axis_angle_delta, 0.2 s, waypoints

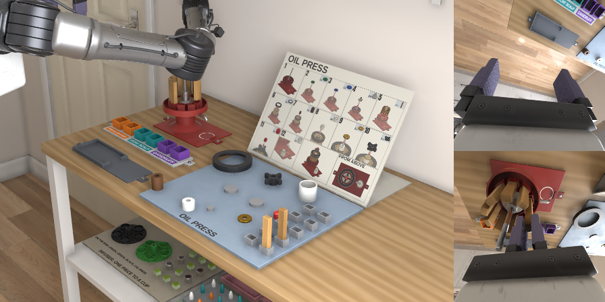R 636 -275 191, 1 1 -100, -4 -100 -1, 11. L 378 -30 387, 0 0 -100, -12 -99 0, 94. Base. Camera -989 -1202 837, 80 41 -44, 46 -89 1

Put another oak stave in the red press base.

right position: -0.1 0.0 -0.4; gripper: 0.0
base: 0.0 0.0 0.0
